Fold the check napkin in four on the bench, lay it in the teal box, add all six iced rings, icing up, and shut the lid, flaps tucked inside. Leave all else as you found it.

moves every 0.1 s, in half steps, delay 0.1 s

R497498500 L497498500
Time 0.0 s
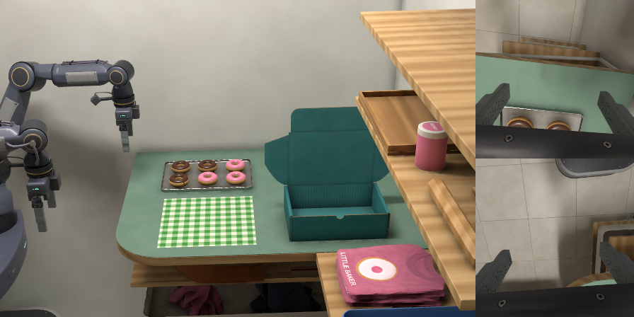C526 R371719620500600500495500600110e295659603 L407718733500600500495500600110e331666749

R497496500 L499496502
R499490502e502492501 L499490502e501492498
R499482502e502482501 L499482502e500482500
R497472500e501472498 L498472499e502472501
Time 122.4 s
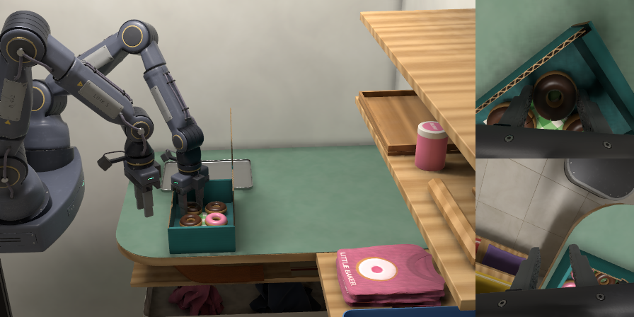C526 R437706604500600500449500586035e386590585 L460746671500600500566500575058e427624703

hold
hold
hold
L500470500
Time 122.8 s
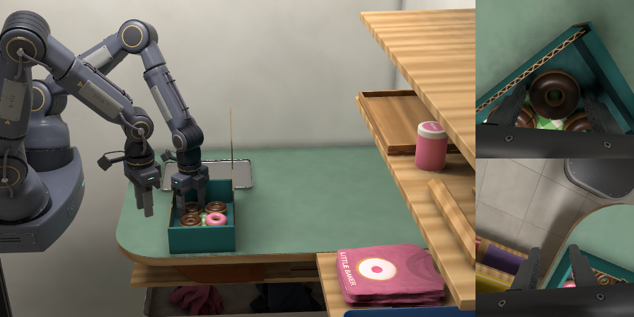C526 R437706604500600500449500586035e386590585 L460746671500600500566500575071e427624703

L498440499
L500412494
L496402492
L496416492
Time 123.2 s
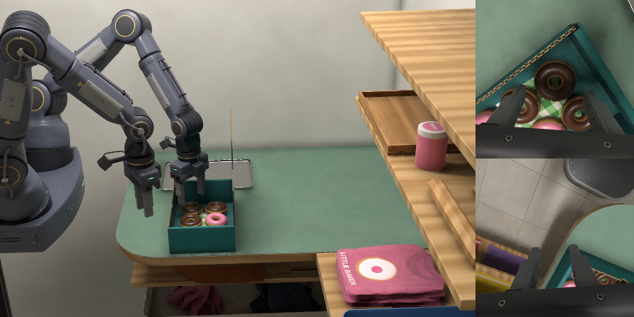C526 R437706604500600500449500586035e386590585 L460733671500600500566500575071e422618706

L497444495500500500500
L500474497
L500490500
hold
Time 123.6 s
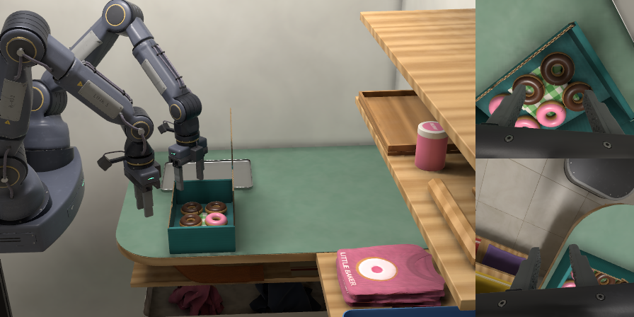C526 R437706604500600500449500586035e387590585 L460723670500600500566500575071e417611708

hold
R508490499500490500540 L499482517500500500464
R518480497500480500540 L500464534
R529472496500472500540 L501446551
R538466495500466500540 L499436560
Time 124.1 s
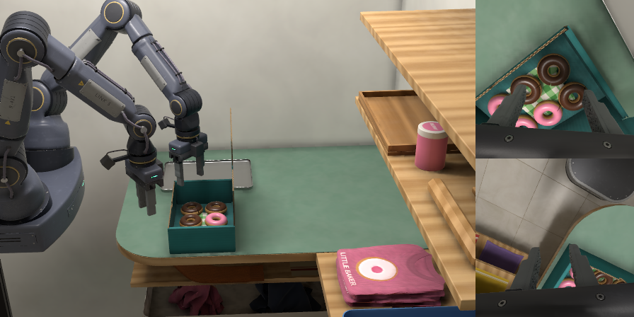C526 R439704603500600500443500582041e387590585 L461719673500600500566500575063e415609710

R544462495500460500540 L500428568
R542462494500458500540 L501430569
R542464494498460499500 L508434567
R542464494500460497500 L519438564498502499500
